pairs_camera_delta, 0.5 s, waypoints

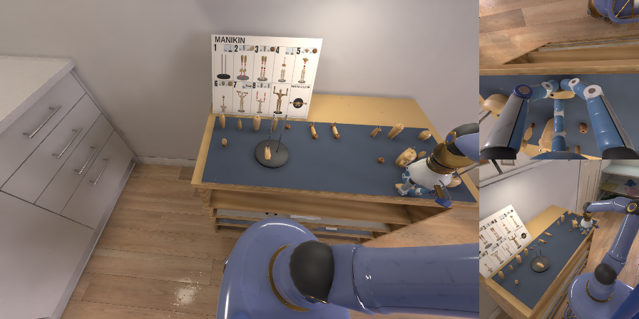R 548 98 610, 19 56 81, -74 -46 49, 19, tips 0 -10 145, 10 6 147, -27 15 148. Base. Camera 583, 0 -57 -82

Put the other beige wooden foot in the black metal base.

position x=+2 y=+1 z=+0 grip=+3 thumb thumb_x=+0 thumb_y=-2 thumb_z=+1 index index_x=+0 index_y=+0 index_z=+0 middle middle_x=-2 middle_y=+1 middle_z=-1 | base forward=+0 left=+0 turn_left=+0.0
